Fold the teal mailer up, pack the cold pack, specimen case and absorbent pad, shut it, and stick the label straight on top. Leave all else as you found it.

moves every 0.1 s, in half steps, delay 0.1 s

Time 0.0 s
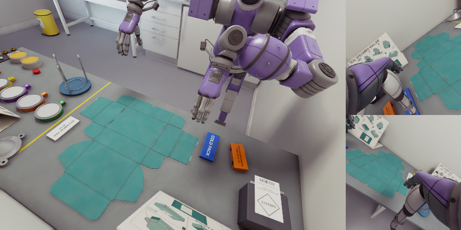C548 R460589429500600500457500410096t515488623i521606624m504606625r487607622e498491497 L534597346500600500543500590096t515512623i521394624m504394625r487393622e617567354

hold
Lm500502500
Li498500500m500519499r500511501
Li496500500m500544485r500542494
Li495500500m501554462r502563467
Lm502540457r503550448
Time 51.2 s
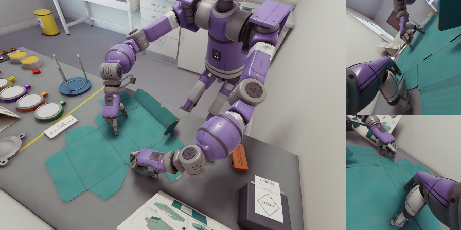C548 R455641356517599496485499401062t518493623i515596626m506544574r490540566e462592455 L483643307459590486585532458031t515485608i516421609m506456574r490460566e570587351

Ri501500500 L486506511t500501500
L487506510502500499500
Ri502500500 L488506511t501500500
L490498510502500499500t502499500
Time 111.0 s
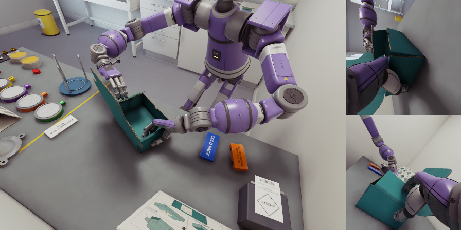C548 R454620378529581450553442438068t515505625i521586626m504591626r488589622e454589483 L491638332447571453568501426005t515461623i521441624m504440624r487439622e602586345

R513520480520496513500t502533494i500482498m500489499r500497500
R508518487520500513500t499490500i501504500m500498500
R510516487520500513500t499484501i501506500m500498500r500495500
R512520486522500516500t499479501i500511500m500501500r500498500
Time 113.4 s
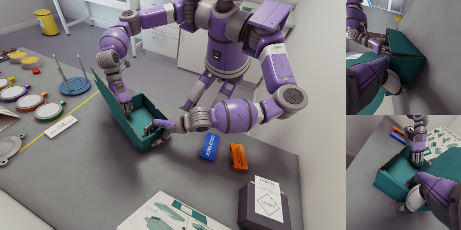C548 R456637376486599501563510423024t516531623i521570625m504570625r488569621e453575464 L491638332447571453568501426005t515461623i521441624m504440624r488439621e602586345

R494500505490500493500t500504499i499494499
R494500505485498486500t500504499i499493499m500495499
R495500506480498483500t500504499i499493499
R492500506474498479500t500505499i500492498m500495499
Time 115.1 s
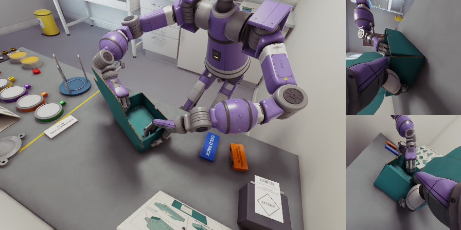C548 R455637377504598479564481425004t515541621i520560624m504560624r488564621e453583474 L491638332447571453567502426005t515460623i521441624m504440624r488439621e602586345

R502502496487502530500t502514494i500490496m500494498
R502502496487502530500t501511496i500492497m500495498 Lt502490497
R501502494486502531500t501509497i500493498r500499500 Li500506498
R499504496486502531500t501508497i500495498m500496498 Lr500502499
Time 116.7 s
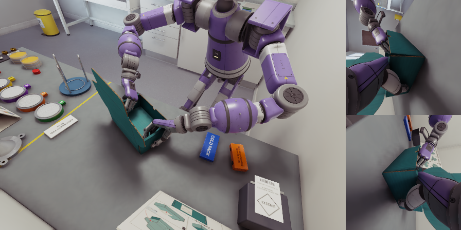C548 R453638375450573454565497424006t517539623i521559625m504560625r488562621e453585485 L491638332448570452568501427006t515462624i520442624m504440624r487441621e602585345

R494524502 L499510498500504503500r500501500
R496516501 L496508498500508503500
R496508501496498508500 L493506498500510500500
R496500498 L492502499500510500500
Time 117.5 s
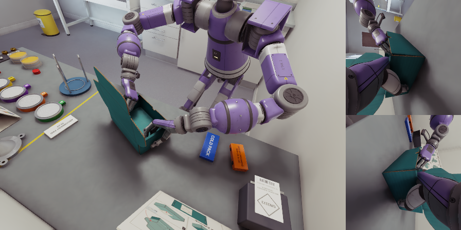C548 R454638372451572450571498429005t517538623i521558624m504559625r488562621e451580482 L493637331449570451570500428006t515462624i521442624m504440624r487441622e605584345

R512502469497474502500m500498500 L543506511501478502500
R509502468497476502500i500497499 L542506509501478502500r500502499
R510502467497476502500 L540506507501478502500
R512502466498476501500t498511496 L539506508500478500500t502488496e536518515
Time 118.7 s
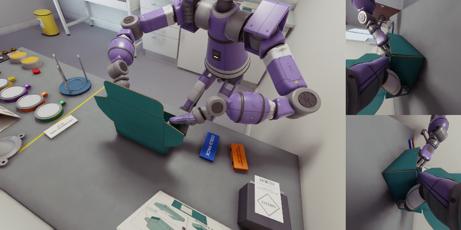C548 R460637359471571435591499458010t518535624i521560625m504560625r488563621e454583468 L510637335468571437590501456011t515466624i521441624m504439624r487441621e620591350

Rt498489500i500510500m500510500r500510500 Lt500512500i500490501m500489501r500489500
Rt498489500i500509501m500509500r500508500 Lt500512500i500491501m500491501r501490500
Rr500503500 Lt500508500i500493501m500495501
hold
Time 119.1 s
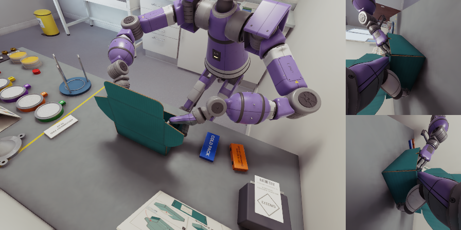C548 R460637359472571435591499458030t516525624i521570625m504570625r488573621e454583468 L510637335468571437590502456032t515477624i521431625m504429625r487430621e620591350

Ri500501500
Rt499499501
hold
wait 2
R500498500502500499500 L502500496503500498500
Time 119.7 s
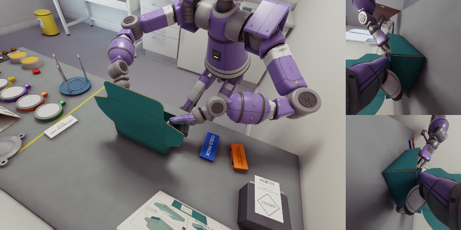C548 R460638359471571435591499458034t515522625i521571625m504571625r488572621e454583469 L510637335468571437590502456034t514478624i521429626m504429625r488429621e620591350

R500492500508500497500 L502492496508500497500
R499476498515500494500e495466484 L499478496514498492500
R499458498518500491500i500501500m500501500r500501500e493454478 L500466497520500490500t501502500i500497500m500498500r500497500
R499428498514500492500 L500456500515500494500m500497500
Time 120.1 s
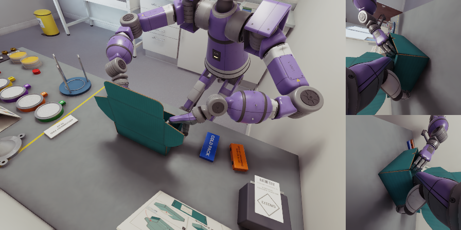C548 R460633359474578442591499458034t515522625i521571625m504571625r488572621e453577466 L510634335471578444590501456035t515479624i521429626m504428625r488428621e619587348

R501408502t500499500 L500452500
R497408510502506496500 L500450500t500504500i500496500m500496500r500496500
R494428519504514492500e489452526 L500452500t500503500i500497500m500498500r500498500
R491456532506522485500e490462533 L500454500t500506500i500495500m500495500r500495500
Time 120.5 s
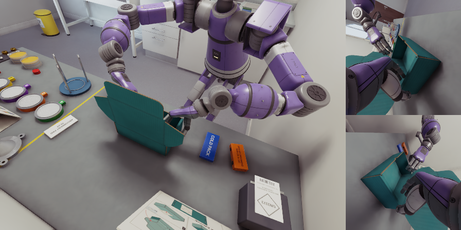C548 R459618360475580446589497455035t515522625i521572625m504572625r488573621e451570467 L511625335472580446590502456042t515482624i521425626m504424625r488424621e619583347

R489478538507528480500m500501500e491474542 L503456500502500499500t500502500i500498500m500498500r500498500
R486490545508532477500 L506462498505502496500t500505500i500495500m500495500r500494500
R485492546508532477500 L512468496511504492500t500502500i500498500m500498500r500498500
R485494546509532478500 L519480496521506484500t500505500i500495500m500495500r500495500
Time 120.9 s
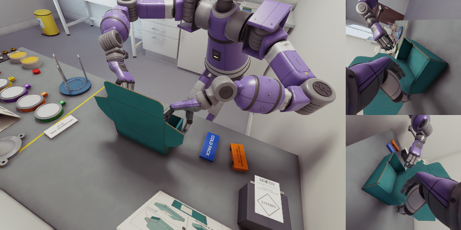C548 R457613370478587456576487436036t515521625i521572625m504573625r488573621e449562478 L512616335474582450589501455052t515487624i521420626m504419625r488419621e619578346

R486492545509532478500i500501500r500501500 L522486493528506481500t500502500i500498500m500498500r500498500
R485492546509532478500 L524492495532508479500t500505500i500495500m500496500r500495500
R485492546508532477500 L526494495533510478500t500502500i500498500m500498500r500498500
R485492546509532478500e502476543 L528496497533510478500t500504500i500496500m500496500r500496500
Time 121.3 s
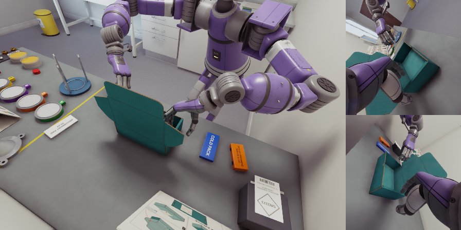C548 R454611380483592466556481420036t515521625i521573625m504573625r488573621e449559487 L517614334484594469586498450060t515491624i521415626m504415625r488415621e617575344

R486494548509532478500t500499500 L528496494534508479500i500498500r500498500
R485492546509532478500 L528498494534508479500t500504500i500496500m500496500r500496500
R484494549509532476500 L528498494533508478500i500498500r500498500
R483492548508532477500 L528498494533510478500t500504500i500496500m500496500r500496500
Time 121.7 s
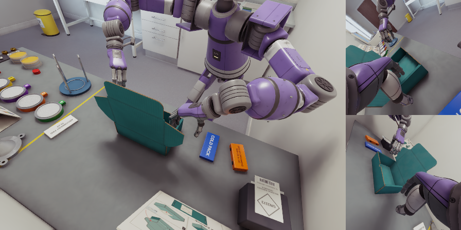C548 R451610390491596475533479408037t515521625i521573625m504573625r488574621e450556496 L524614334497600493583499444068t515494624i521412626m504411625r488411621e612574343

R485494546509532478500m500501500 L528500494533508478500
R485492546509532478500 L528500494533508478500t500504500i500496500m500497500r500496500
R485492546509532478500 L525500494530508477500
R483492548509534478500 L516500498519506486500
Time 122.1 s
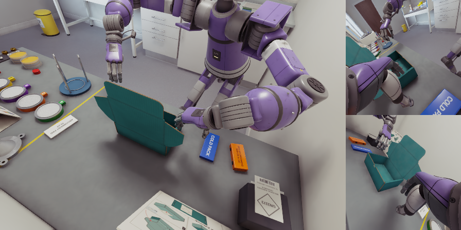C548 R448609400501598481508481402038t515521625i521573625m504574625r488574621e452555505 L530613334513598516579500439076t515499624i521407626m504408625r488407621e605574342

R483494548509532478500t500499500i500501500r500501500
R484494549509532478500 L502500499502500499500
R484494549509532478500 L500500500
R483494548510532477500
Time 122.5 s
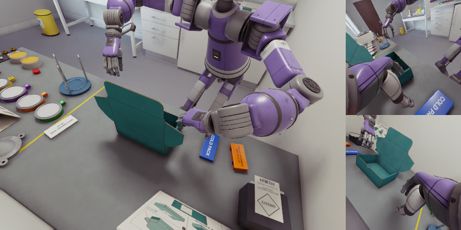C548 R445607410512598486483488402039t515520625i521574625m504574625r488574621e455556514 L531613334515597520578500438076t515499624i521407626m504408625r488407621e603575342

R483492548508532477500m500501500
R483492548508532477500
R485494546509530478500
R492498529506520488500
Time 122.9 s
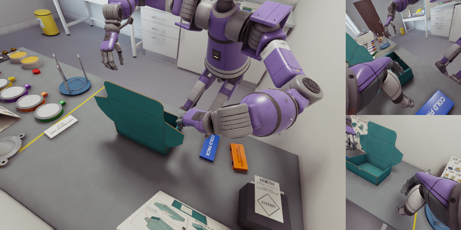C548 R443606420525596487460498408039t515520625i521574625m504575625r488574621e458557521 L531613334515597520578500438076t515499624i521407626m504408625r488407621e603575342

R496500511
hold
hold
B500500501
B500496507
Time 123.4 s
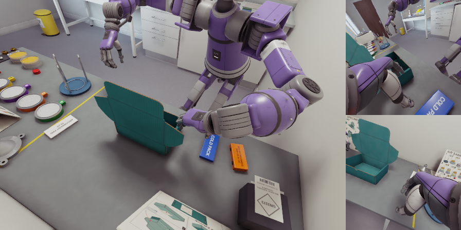C548 R442606421526596487457500410039t515520625i521574625m504575625r488574621e459557522 L531613334515597520578500438076t515499624i521407626m504408625r488407621e603575342

B500489519
B499480532
B499473544
B500469551
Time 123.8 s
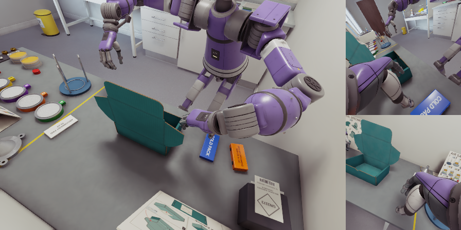C548 R442606417527596489461500408039t515520625i521574625m504575625r488574621e453557519 L535614334514597521581500442076t515499624i521407626m504408625r488406621e606575346

L500500500 B501467555
B500468554
B500470551
B500475542
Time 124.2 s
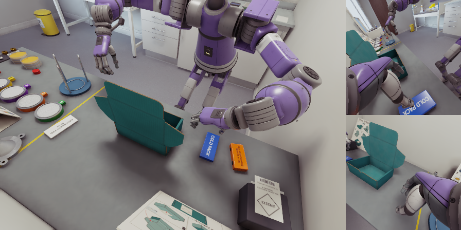C548 R440606407528596493476500403039t515520625i521574625m504575625r488574621e436557508 L545614338511597522589500455076t515499624i521407626m504408625r488406621e614575361

B500480533
B500489518
hold
hold
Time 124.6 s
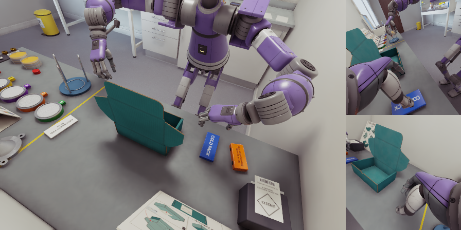C548 R440606400529596495485500401039t515520625i521574625m504575625r488574621e427557500 L551613342509597523593500464076t515499624i521407626m504408625r488406621e618575371

hold
hold
hold
hold
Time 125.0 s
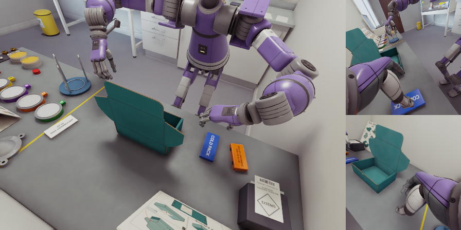C548 R441606399529596495485500401039t515520625i521574625m504575625r488574621e427557500 L551613342509597523593500463076t515499624i521407626m504408625r488406621e618575371

hold
L499534485
L498570471500502500500
L499590467
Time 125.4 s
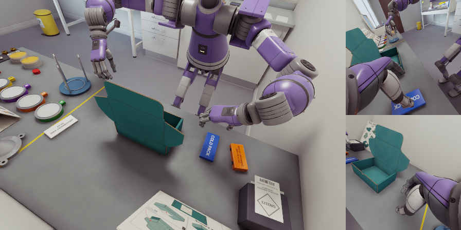C548 R440606400529596495485500401039t515520625i521574625m504575625r488574621e427557500 L551618340509597523593500463076t515499624i521407626m504408625r488406621e615577370

L498588471
L498574484
L501562496
L500546500
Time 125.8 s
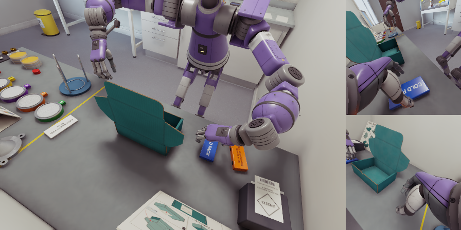C548 R440606399529596495485500401039t515520625i521574625m504575625r488574621e427557500 L550634335509597524593500463076t515499624i521407626m504408625r488406621e609583370

L500534500
L500518500
L500508500
hold
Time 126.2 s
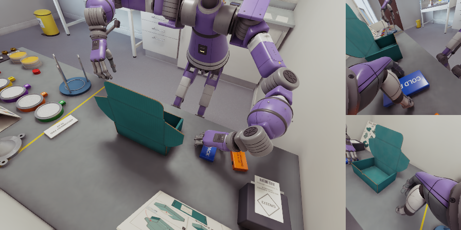C548 R440606399529596495485500401039t515520625i521574625m504575625r488574621e427557500 L551641335509597523593500463076t515499624i521407626m504408625r488406621e608585371

Lt500497500i500501500m500503500r500503500
Lt500492500i500507500m500509500r500509500
Lt500488500i500511500m500512500r500513500
Lt500489500i500510500m500512500r500513500
Lt500491500i500510500m500505500r500505500
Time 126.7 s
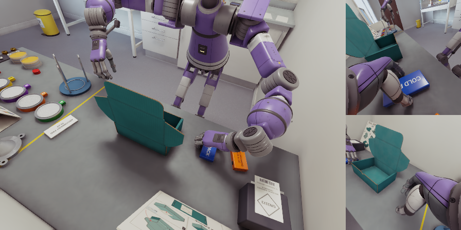C548 R440606399529596495485500401039t515520625i521574625m504575625r488574621e427557500 L550641335509597523593500463058t515490624i521416626m504418625r488417621e608585371

Lt500503500i500504500m500500501r500504500
Lt500501500i500500499m500501500r500500501
Lt500494500i500501500m500502500
Lt501488499i500505499m500503499r500501500
Lt501487498i500507499m500504499r500503499
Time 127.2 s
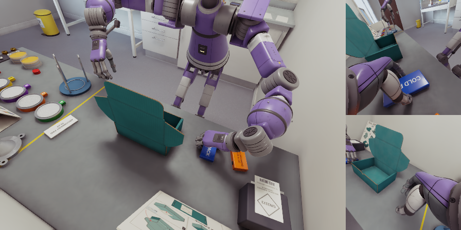C548 R440606399529596495485500401039t515520625i521574625m504575625r488574621e427557500 L550640335509597523593500463053t515489625i521420625m504420625r488421622e608585371

L500498500t500488499
L500478500t500487498i500508499m500506499e507484495
L500452500t500487499r500502500
L500424500
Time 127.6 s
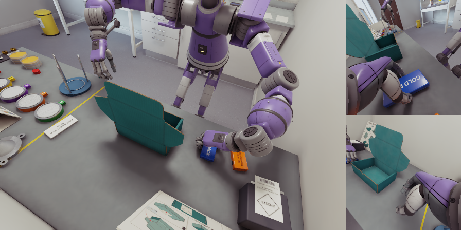C548 R440606399529596495485500401039t515520625i521574625m504575625r488574621e427557500 L550638335509597523593500463051t516488624i521421625m504421625r488422621e610583370

L500406500
L499394498
L500398500
L501436502
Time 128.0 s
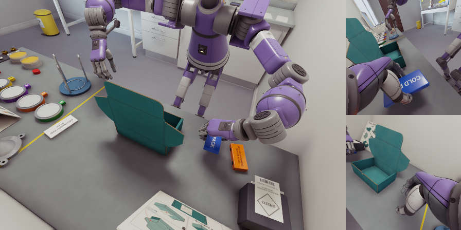C548 R440606399529596495485500401039t515520625i521574625m504575625r488574621e427557500 L550619335509597523593500463051t516488624i521422625m504422625r487422621e612576369

L500474500
L500498500
hold
L496500501500498500500
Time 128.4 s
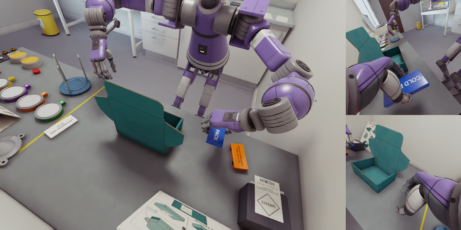C548 R440606399529596495485500401039t515520625i521574625m504575625r488574621e427557500 L550613335509597523593500463051t516488624i521422625m504422625r487422621e612574369

L482500504500484500500e512496504
L467500508500470500500t499486499
L459500510500462500500
L457502511500460500500
